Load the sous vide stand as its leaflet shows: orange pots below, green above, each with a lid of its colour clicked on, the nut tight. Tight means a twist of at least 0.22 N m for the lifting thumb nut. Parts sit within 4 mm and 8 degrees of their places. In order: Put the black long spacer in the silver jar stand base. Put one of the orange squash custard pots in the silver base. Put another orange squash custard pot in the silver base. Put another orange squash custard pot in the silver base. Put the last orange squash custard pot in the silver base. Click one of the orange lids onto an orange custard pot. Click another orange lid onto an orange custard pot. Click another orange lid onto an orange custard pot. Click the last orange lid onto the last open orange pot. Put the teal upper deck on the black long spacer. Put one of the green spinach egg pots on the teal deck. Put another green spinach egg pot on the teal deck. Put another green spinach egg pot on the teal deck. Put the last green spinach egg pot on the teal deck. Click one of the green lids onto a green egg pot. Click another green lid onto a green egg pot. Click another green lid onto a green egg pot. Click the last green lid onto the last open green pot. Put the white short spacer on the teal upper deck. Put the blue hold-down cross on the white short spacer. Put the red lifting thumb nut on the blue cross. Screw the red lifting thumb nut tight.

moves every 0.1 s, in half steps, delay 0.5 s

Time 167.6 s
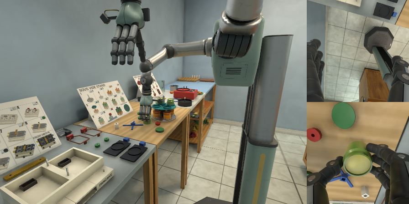C516 R493594498499600500464500407048t500466645i523524647m500533646r477523647e530494555 L485504381500600500531500595126t500576645i523426647m500426647r477426647e553427346

R570452583499536497500e581450566
R569458585499536497500e587462562
R563474579501532498500e584486556
R542496559500524500500e561502538
R523514539500514500500e536510523
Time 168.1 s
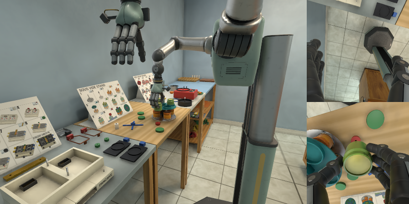C516 R511580519499600500435499424048t500466645i523524647m500533646r477523647e547479576 L485504381500600501531500595126t500576645i523426647m500426647r477426647e553427346

R510516521501506498500e514512512
hold
hold
hold
hold
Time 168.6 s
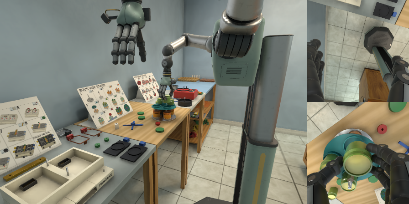C516 R525576537499600499417499444048t500466645i523524647m500533646r477523647e567475590 L485504381499600500531500595126t500576645i523426647m500426647r477426647e553427346

hold
R503512499
R504528497498500499500
R504538497
R503538499
